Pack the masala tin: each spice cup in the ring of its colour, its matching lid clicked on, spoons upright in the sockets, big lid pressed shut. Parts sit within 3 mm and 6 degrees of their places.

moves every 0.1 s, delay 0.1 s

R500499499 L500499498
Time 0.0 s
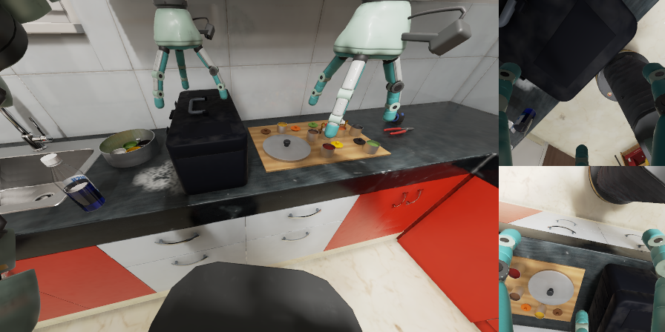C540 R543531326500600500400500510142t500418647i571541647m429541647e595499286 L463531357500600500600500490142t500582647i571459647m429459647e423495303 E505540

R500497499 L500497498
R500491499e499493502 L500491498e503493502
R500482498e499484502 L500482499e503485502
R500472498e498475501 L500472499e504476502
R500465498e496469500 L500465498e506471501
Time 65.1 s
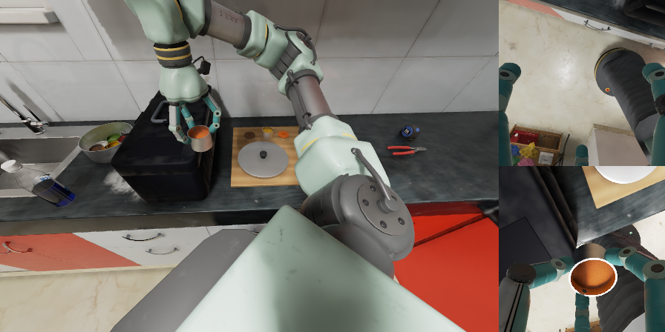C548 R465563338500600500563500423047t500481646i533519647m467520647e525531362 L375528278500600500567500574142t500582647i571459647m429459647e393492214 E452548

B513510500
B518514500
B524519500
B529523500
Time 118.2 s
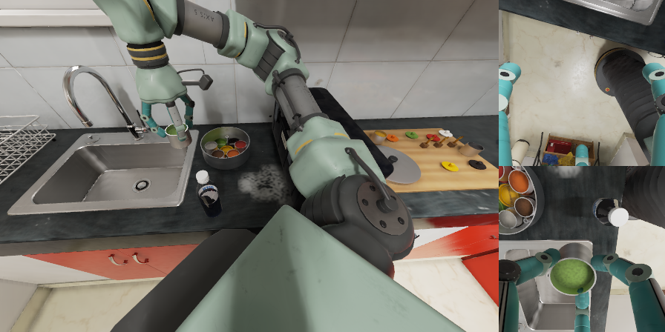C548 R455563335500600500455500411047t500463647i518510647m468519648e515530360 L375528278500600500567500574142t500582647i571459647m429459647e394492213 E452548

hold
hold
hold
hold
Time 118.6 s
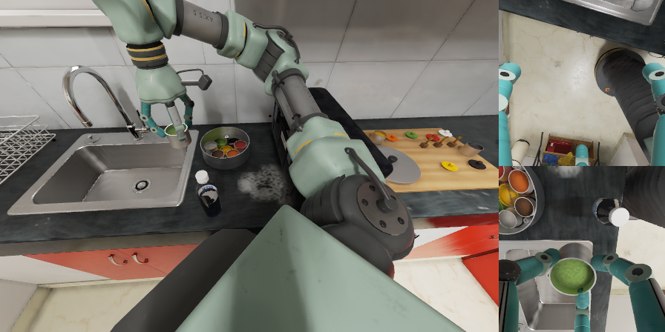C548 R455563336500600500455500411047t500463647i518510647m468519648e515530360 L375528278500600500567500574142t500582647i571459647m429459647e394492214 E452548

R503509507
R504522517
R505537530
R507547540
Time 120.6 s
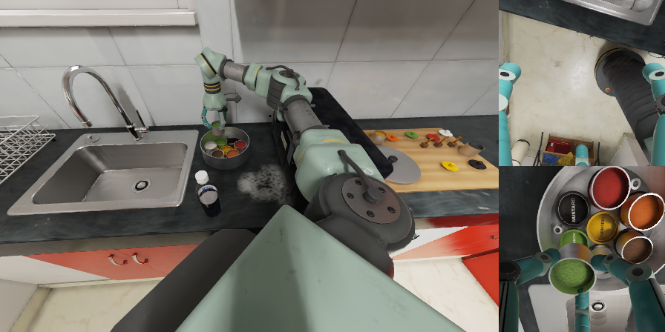C548 R466606404500600500455500411047t500463647i518510647m468519648e525551364 L375528278500600500567500574142t500582647i571459647m429459647e394492213 E452548

hold
hold
R498509500
R496520501
R497533501
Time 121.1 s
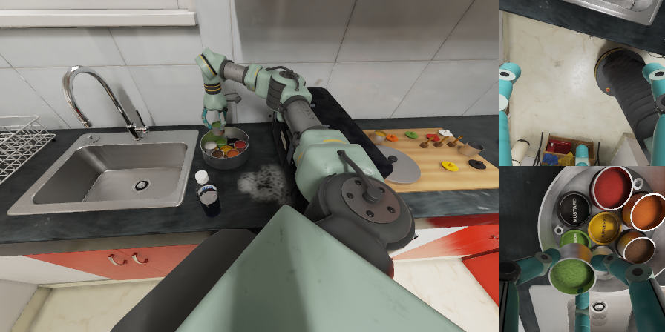C548 R466607405500600500455500411047t500463647i518510647m468519648e524553364 L375528278500600500567500574142t500582647i571459647m429459647e394492213 E452548

R498538500
R499536499
R500529499
R500522498
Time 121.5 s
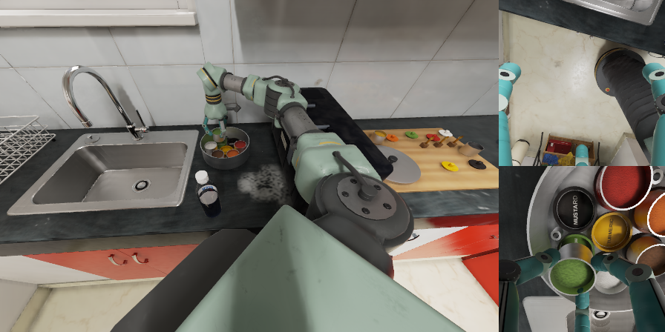C548 R465619405500600500455500411047t500463647i518510647m468519648e523559363 L375528278500600500567500574142t500582647i571459647m429459647e394492213 E452548

R501517498
R500511498
hold
hold
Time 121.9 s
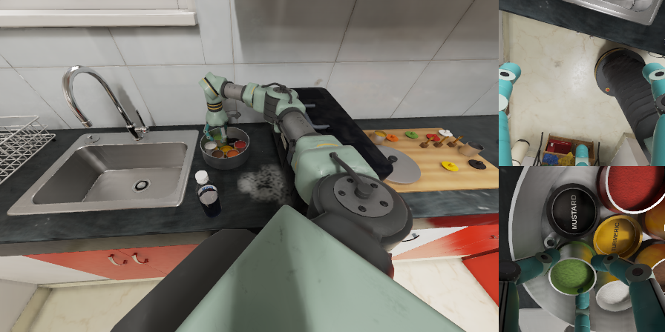C548 R465624405500600500455500411047t500463647i518510647m468519647e522562363 L375528278500600500567500574142t500582647i571459647m429459647e394492213 E452548

hold
hold
Rt500489499i506504500m496502500
Rt500484499i508505500m493504500
Rt500483499m490506500
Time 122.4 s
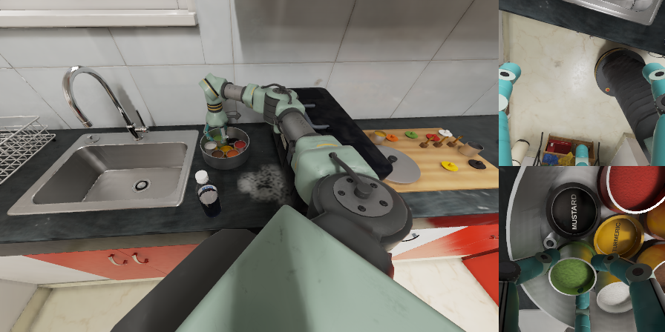C548 R465625405500600500455500411052t500459647i520511647m467520647e522562363 L375528278500600500567500574142t500582647i571459647m429459647e394492214 E452548

R501499498t500492499
Rt500497500i500499500m491504500
Rt500502501i498499500m494503500
Rt500503501m497501500
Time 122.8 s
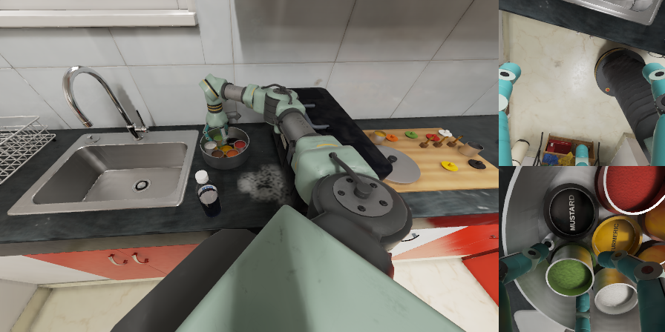C548 R465625405500600500455500411066t500450646i525514647m462523647e522562364 L375528278500600500567500574142t500582647i571459647m429459647e394492214 E452548

Ri498499500m499498501
Rt500502501m502495501
Rm504493501
Rm506493500
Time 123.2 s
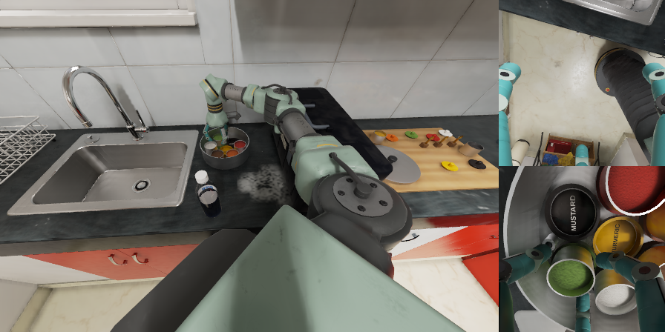C548 R465625405500600500455500411061t500453648i523513647m463521648e522562363 L375528278500600500567500574142t500582647i571459647m429459647e394492214 E452548

Rm504497499
Rm501502498
Rm498505498
Rm496508498
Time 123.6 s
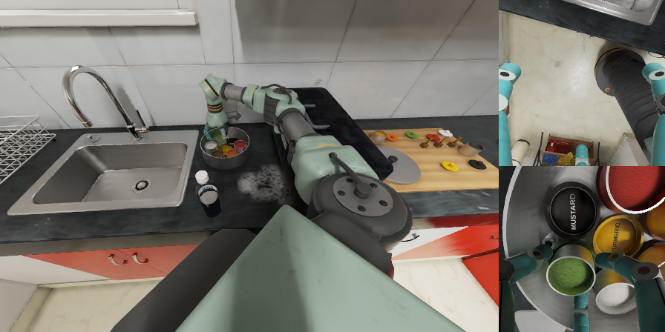C548 R465625405500600500455500411058t500454648i523513647m467519647e523562363 L375528278500600500567500574142t500582647i571459647m429459647e394492213 E452548

Ri501500500m496504500
R500490499m497500500
R500477498m496497501
R499460495m496495502
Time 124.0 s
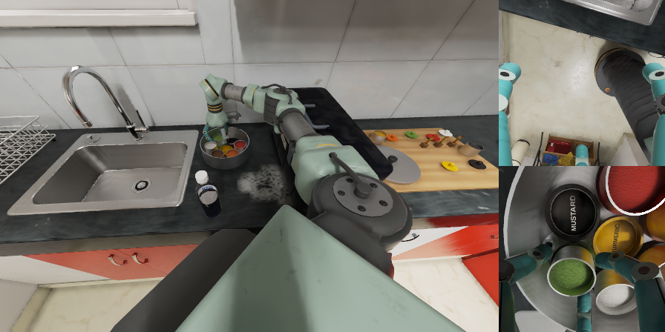C548 R465624405500600500455500411061t500454648i523513647m464523646e523561363 L375528278500600500567500574142t500582647i571459647m429459647e394492213 E452548

R498446488
R496443474i501501500m501500500
R494449456i501501499m502502499
R492459441500501500500
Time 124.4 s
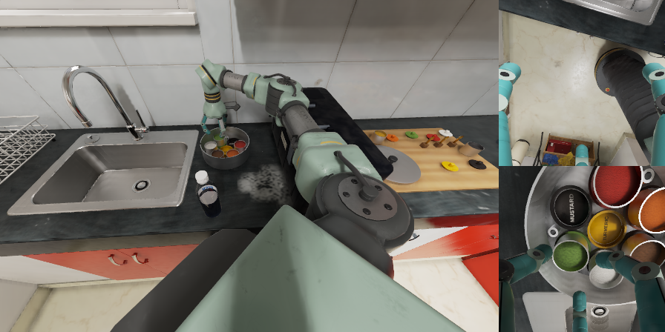C548 R464609401500600500455500411062t500454648i524514647m462520648e526552364 L375528278500600500567500574142t500582647i571459647m429459647e394492213 E452548

R491466432
R490470429499502500500
R489471428e496496500
R489471427499502499500e490494499
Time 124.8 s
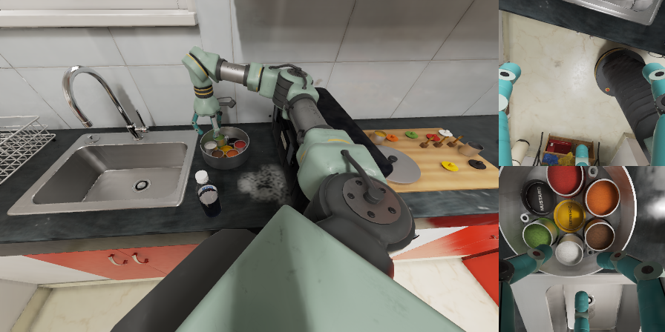C548 R461599382499600501454500411062t500454648i524514646m462521647e529549364 L375528278500600500567500574142t500582647i571459647m429459647e394492213 E452548

R489471427
R489468429499502500500
R489463431499502500500
R490458435
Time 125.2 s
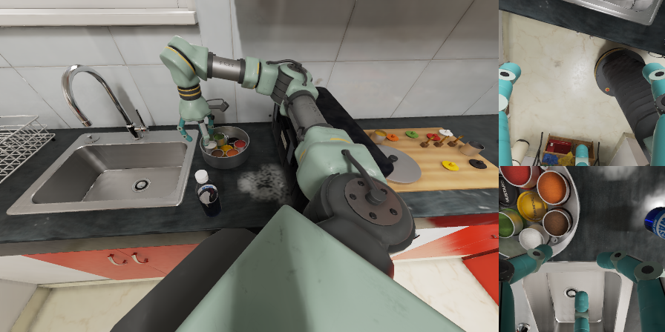C548 R457589360500600501452500412062t500454648i524514646m462521647e525545364 L375527278500600500567500574142t500582647i571459647m429459647e394492214 E452548

R491453439500502500500
R493454448
R494459458
R497471471
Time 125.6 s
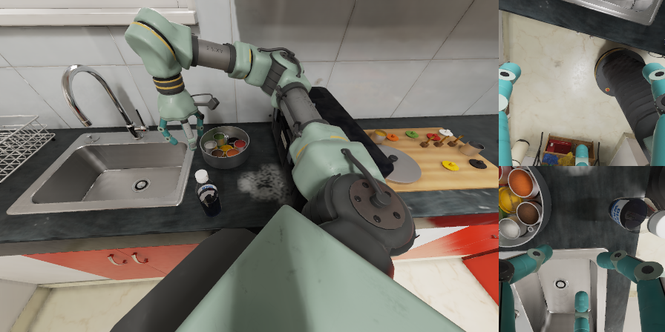C548 R454575342499600501450500413062t500454648i524514646m462521647e517537362 L375527278500600500567500574142t500582647i571459647m429459647e394492214 E452548

R499482483
hold
hold
hold
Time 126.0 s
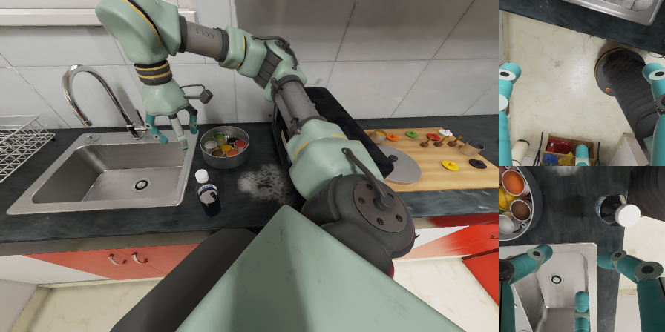C548 R454570337500600501450500413062t500454648i524514646m462521647e515535361 L375527278500600500567500574142t500582647i571459647m429459647e394492214 E452548

hold
hold
B499499500
B495496500
R501499499 B489492500
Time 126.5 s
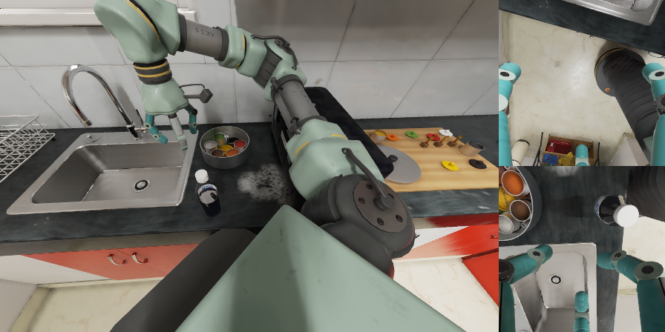C548 R454570336500600500450500413062t500454648i524514646m462521647e516535361 L375528278500600500567500574142t500582647i571459647m429459647e395492214 E452548

B483487500
B478482501
B473478501
B468474501
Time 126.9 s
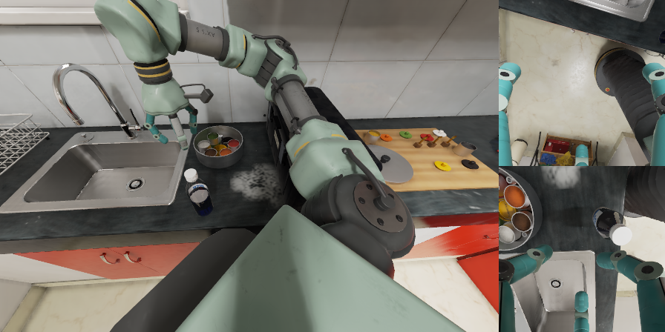C548 R454569336500600501450500413062t500454648i524514646m462521647e516535361 L375527277500600500567500574142t500582647i571459647m429459647e395492213 E452548

B463471500
B458467501
B455464501
B452461501
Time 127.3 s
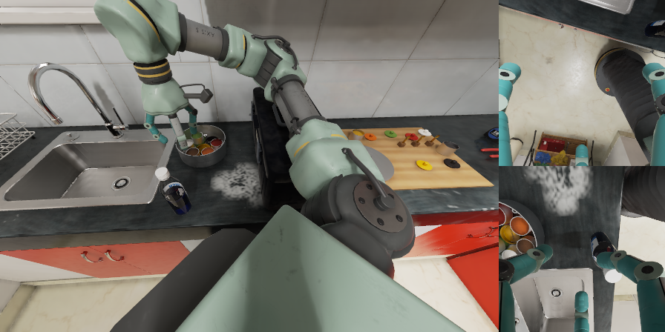C548 R454570336500600500450500413062t500454648i524514646m462521647e516535361 L375527278500600500567500574142t500582647i571459647m429459647e395492214 E452548

B448459500
B445457501
B444456501
B443455501
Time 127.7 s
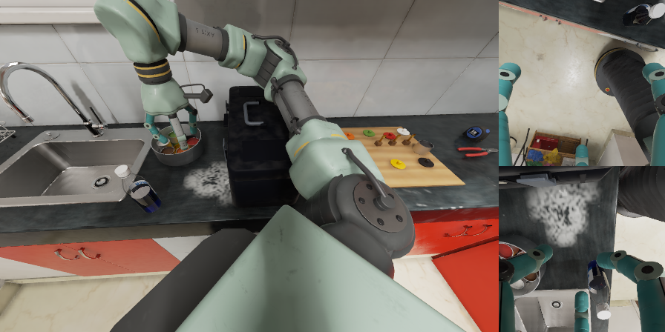C548 R454570336500600500450500413062t500454648i524514646m462521647e515535361 L375527278500600500567500574142t500582647i571459647m429459647e395492214 E452548

B442454501
B442454501
B443454501
B444455501
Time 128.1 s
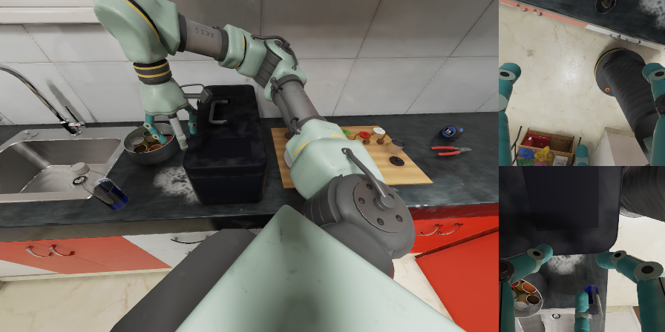C548 R454570337500600500450500413062t500454648i524514646m462521647e515535361 L375527278500600500567500574142t500582647i571459647m429459647e394492214 E452548

B445456501
B447458501
B450460501
B453463501
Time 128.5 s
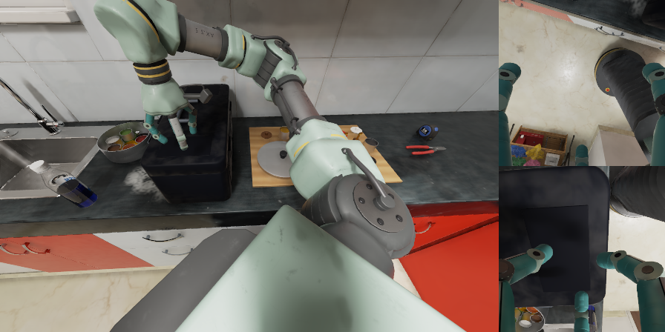C548 R453570337500600500450500413062t500454648i524514646m462521647e514535361 L375527278500600500567500574142t500582647i571459647m429459647e394492214 E452548

B457466501
B461469501
B466473501
B470477500
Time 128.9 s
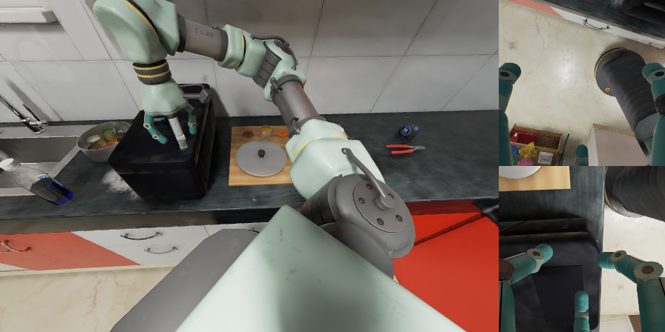C548 R453570337500600500450500413062t500454648i524514646m462521647e514535361 L374527278500600500567500574142t500582647i571459647m429459647e393492214 E452548

B475481500
B481484500
B487489501
B492494500
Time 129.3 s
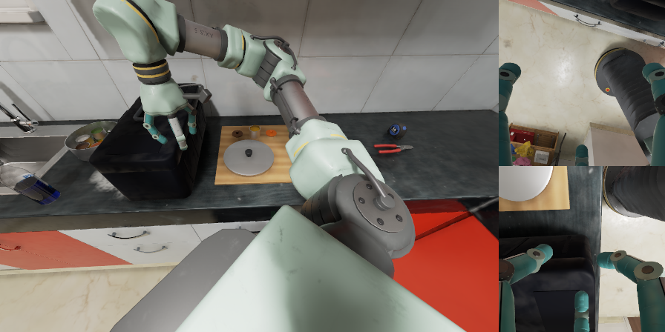C548 R453570337499600500450500413062t500454648i524514646m462521647e513535361 L374527278500600500567500574142t500582647i571459647m429459647e393492214 E452548

hold
hold
hold
hold
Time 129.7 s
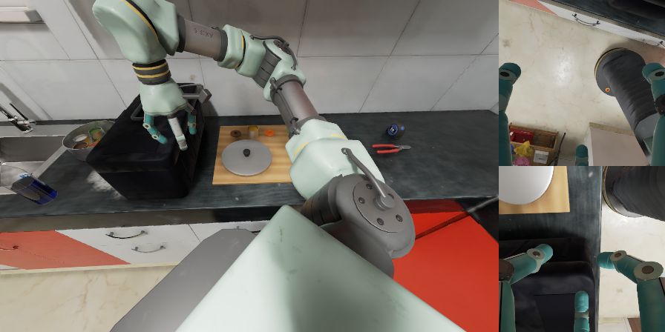C548 R453570337500600500450500413062t500454648i524514646m462521647e515535361 L374528278500600500567500574142t500582647i571459647m429459647e395492214 E452548

hold
R515502503
R527506509500501500500
R543511516
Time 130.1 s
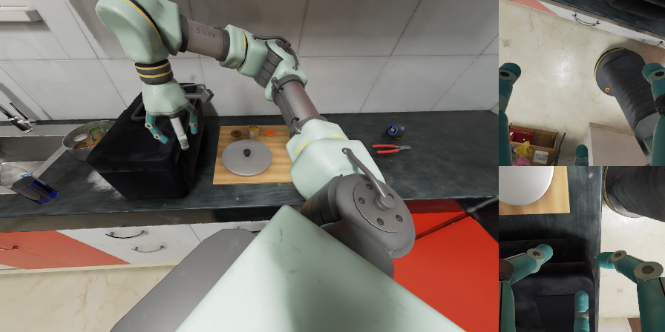C548 R456570338500600500450500413062t500454648i524514646m462521647e518535362 L375527278500600500567500574142t500582647i571459647m429459647e394492214 E452548

R554514522
R563516524500502500500
R567517525
R568517525500502500500
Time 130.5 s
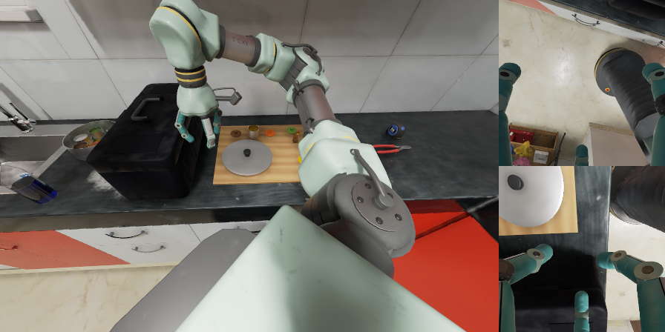C548 R474575345499600500449500414062t500454648i524514646m462521647e538540363 L375527278500600500567500574142t500582647i571459647m429459647e394492214 E452548

R568517525
R568517525500502499500
R567517525
R567517525500502499500
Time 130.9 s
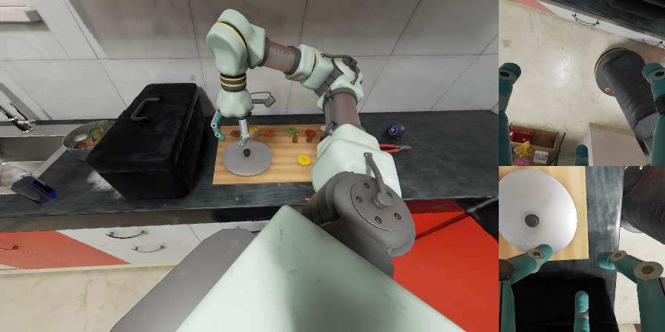C548 R495581353499600500447500415062t500454648i524514646m462521647e561544359 L375527278500600500567500574142t500582647i571459647m429459647e394492214 E452548

R568518525500502500500
R568518525
R568517525501502500500
R568517525
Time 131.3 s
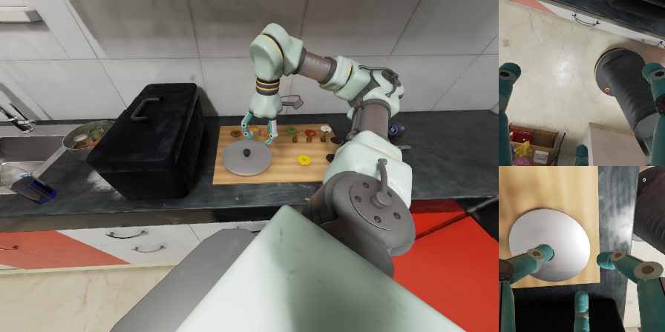C548 R515587362499600500446499416062t500454648i524514646m462521647e582549349 L375527278500600500567500574142t500582647i571459647m429459647e394492214 E452548

R568517525501502499500
R568517526500502499500
R568517525500502499500
R568517525
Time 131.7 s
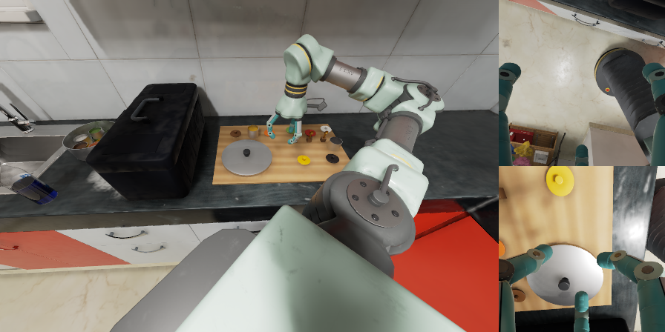C548 R536593370499600500444499417062t500454648i524514646m462521647e597551338 L374527278500600500567500574142t500582647i571459647m429459647e394492214 E452548

R568517525501502499500e529504469
R568517525e524504472
R568516525501502500500e520503476
R568516525501502500500e515502480
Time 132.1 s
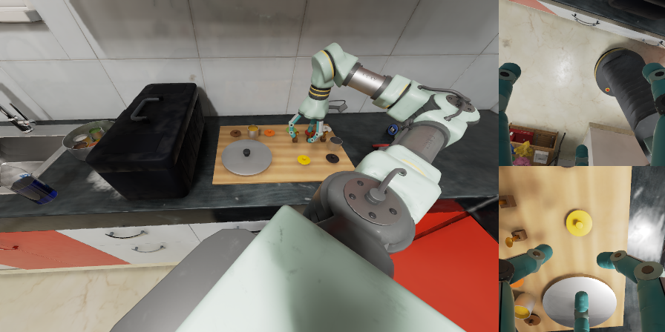C548 R557598379499600500443500418062t500454648i524514646m462521647e605552328 L374527278500600500567500574142t500582647i571459647m429459647e394492214 E452548

R568517525500502500500e512501484
R568517525500502499500e508500490
R568517525500502499500e504500494
R567517525501502499500e501500499
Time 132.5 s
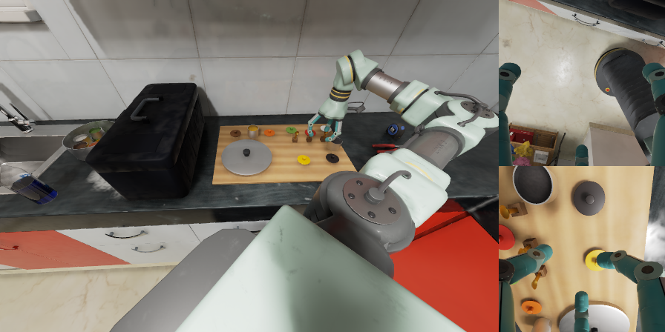C548 R578604387499600499441499419062t500454648i524514646m462521647e608552324 L374527278500600500567500574142t500582647i571459647m429459647e394492214 E452548

R565516524e498501503
R556513520e496501506
R544510515501501499500e495501508
R527505509e496500506 L500499498
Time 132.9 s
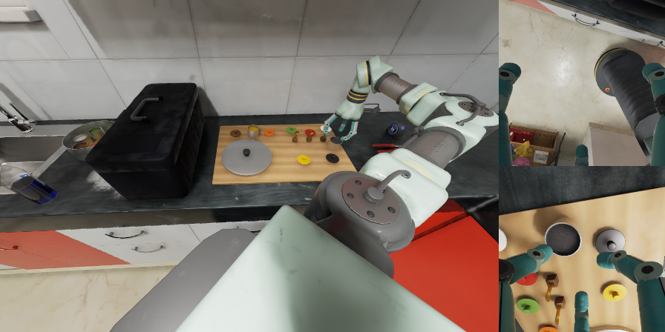C548 R596609394499600500440499420062t500454648i524514646m462521647e607552324 L374527278500600500567500574142t500582647i571459647m429459647e394492214 E452548

R514502504e497500505
Re498500503
hold
hold
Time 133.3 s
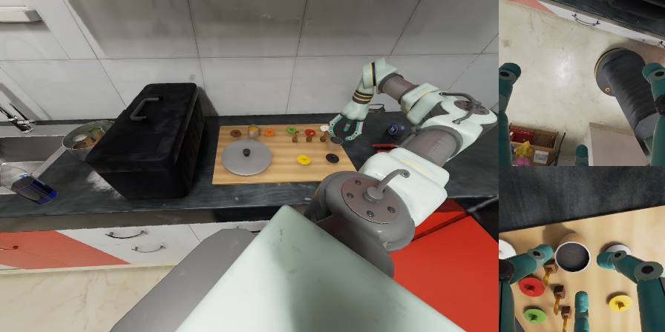C548 R600610396500600500439500420062t500454648i524514646m462521647e607552325 L374527278500600500567500574142t500582647i571459647m429459647e394492214 E452548

hold
R500507500
R500515500
R500524500
R500527500
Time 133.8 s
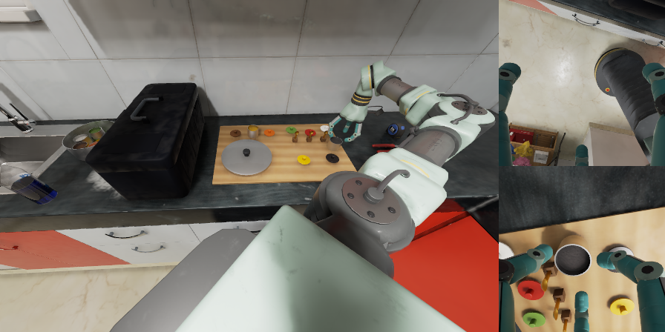C548 R600614396500600500439500420062t500454648i524514646m462521647e607553325 L374527278500600500567500574142t500582647i571459647m429459647e394492214 E452548

R500525499
R500520499
R500512498
R500506498
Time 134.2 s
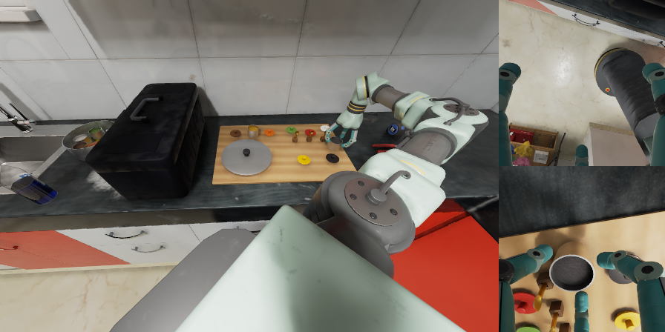C548 R600621396500600500439500420062t500454648i524514646m462521647e606555326 L374527278500600500567500574142t500582647i571459647m429459647e394492214 E452548

hold
hold
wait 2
Rt500510499i492495500m507497499
hold
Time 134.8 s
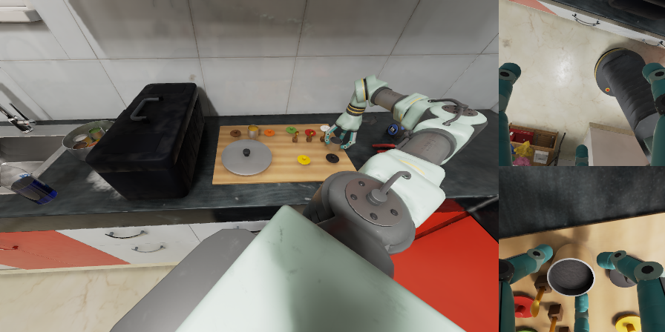C548 R600622396500600500439500420062t500454648i524514646m463521647e607555326 L374527278500600500567500574142t500582647i571459647m429459647e394492214 E452548

Rt500509499
Rt500505499m504497500
Rt500507498i497498500m505495500
Rt500509497i495498499m507494500
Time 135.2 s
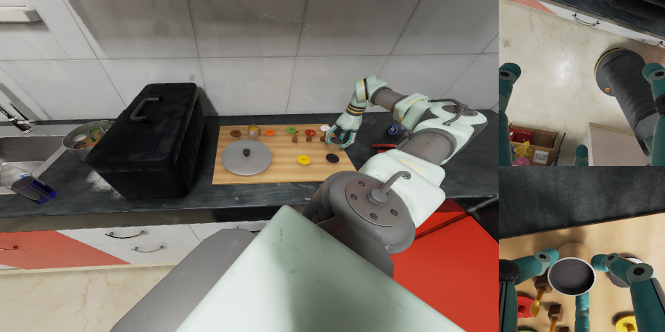C548 R600622396500600500439500420049t500462647i518510647m467520647e606555326 L374527278500600500567500574142t500582647i571459647m429459647e394492214 E452548

Rt500511497i494497499m509492499
Rt500512496i493496497m510490497
Rt500512496i492495496m511489496
Rt500513497i491494495
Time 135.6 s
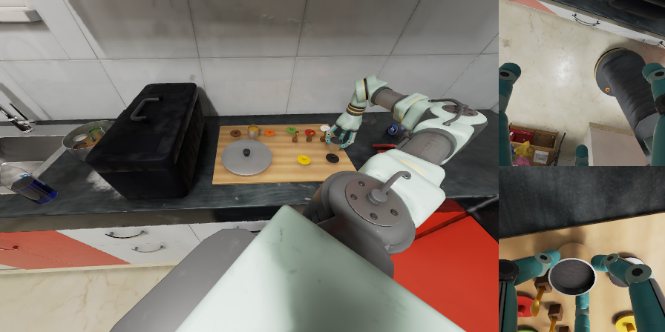C548 R600622396500600500439500420047t500464646i517511647m467520648e607555326 L374527278500600500567500574142t500582647i571459647m429459647e394492214 E452548

hold
hold
R500484499e499500501
R500468499
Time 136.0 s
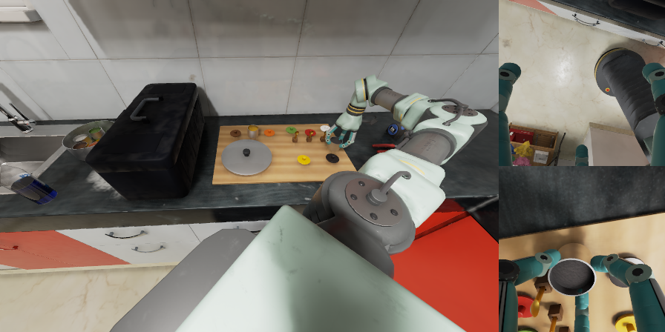C548 R600622396500600500439500420047t500464647i517510647m467519648e607555326 L374527278500600500567500574142t500582647i571459647m429459647e394492214 E452548

R499448499
R495437496500501500500
R480438490500502500500
R463447483500504500500e501489499
